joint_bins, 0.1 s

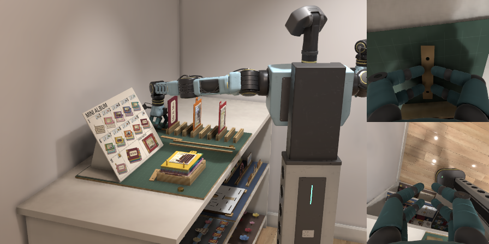R joints 140 82 -122 127 -74 101 45, 353 -315 1039, 0 0 -100, -100 0 0, 13, tips 19 -14 131, 19 14 131, -19 14 131, -19 -14 131. L joints 62 69 -72 44 -91 77 -53, 436 641 822, 0 0 -100, 90 -44 0, 10, tips 19 12 109, 19 -13 109, -19 -13 109, -19 13 109. Torso joints 671. Base. Camera -1966 458 1669, 95 2 -32, 2 -100 0

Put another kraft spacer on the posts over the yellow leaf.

128 129 128 128 128 128 128 29 128 128 128 128 128 128 128 128 128 128 128 128 130 131 129 133 127 131 130 0 128 128 128 128 128 128 128 128 128 128 128 128 128 128 128 128
